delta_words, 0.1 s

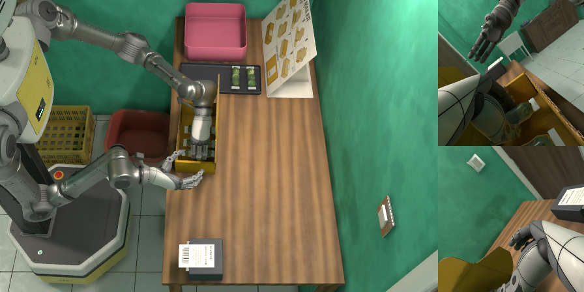R -44 1426 796, 63 22 74, 69 26 -67, 79, tips 11 3 134, 25 98 136, 7 98 136, -12 99 131. L -23 1569 921, -1 98 -21, 4 21 98, 26, tips 15 -28 134, 25 -70 135, 6 -70 135, -12 -70 131. Base. Camera 2418, 3 85 52, 100 -4 0

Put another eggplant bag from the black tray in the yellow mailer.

R right 0 close 1t500500500i500500500m500500500r500500500 L down 19 tipaway 0 close 15t498489498i499507499m500502499r500502500 B500500500
